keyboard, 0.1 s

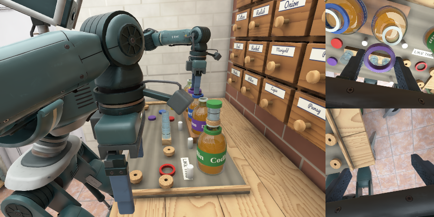R -61 209 228, 0 100 0, 0 0 -100, 110. L 127 207 708, -7 100 0, 1 0 -100, 55. Base. Camera 443, -2 38 93, 100 5 0

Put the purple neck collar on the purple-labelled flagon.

L> d8 s3 x4
